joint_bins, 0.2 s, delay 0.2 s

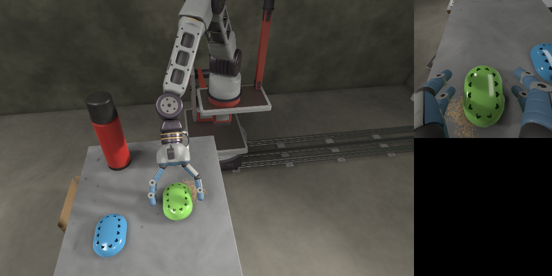R joints 27 30 99 67 20 4, 994 -255 45, 71 0 -70, 0 -100 0, 112, tips 18 -64 147, 18 64 147, -18 64 147, -18 -64 147. Torso joints 306. Base. Camera 1449 -222 685, -73 8 -68, 12 99 -1

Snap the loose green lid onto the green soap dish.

130 116 126 97 137 160 227 128 128 128 128 128 128 128 128 128 128 128 128 128 128 128 128
